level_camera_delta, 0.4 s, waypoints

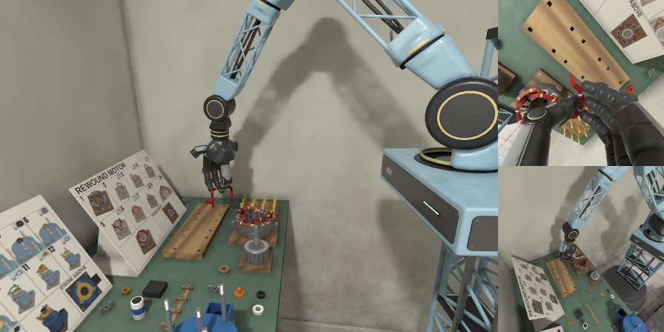R -115 365 953, -8 99 13, -51 -15 85, 4, tips 0 -13 176, 30 8 178, 0 14 178, -30 9 177. Base. Camera 1292, -1 30 95, 100 4 0

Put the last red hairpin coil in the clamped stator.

R606501502500585498496t500510496i500496498m500492497r500497499 B500500500
